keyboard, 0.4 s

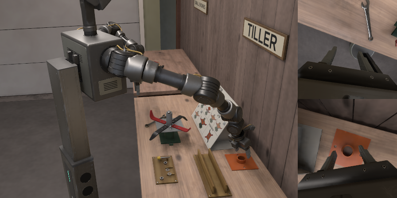R 461 926 1288, 31 93 20, 55 0 -84, 68. L -111 787 1839, 0 100 0, 22 0 -98, 64. Base. Camera 1808, -2 42 91, 100 4 0

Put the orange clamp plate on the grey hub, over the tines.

R> a1 f6
